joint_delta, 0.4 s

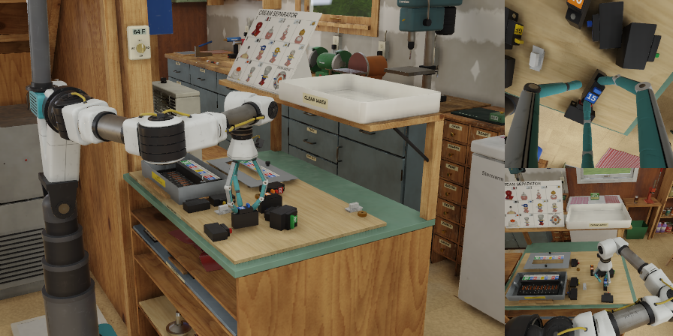R joints 101 79 -96 107 -88 91 -57, 438 -385 945, 0 0 -100, -10 -100 0, 39, tips 0 -22 197, 26 10 199, -26 11 199. Torso joints 332. Base. Camera -300 -1802 1558, 46 84 -30, 88 -48 -1

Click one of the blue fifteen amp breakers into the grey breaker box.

R537495504496519538501484t500502500i487497497m513497497 T502 B500500500
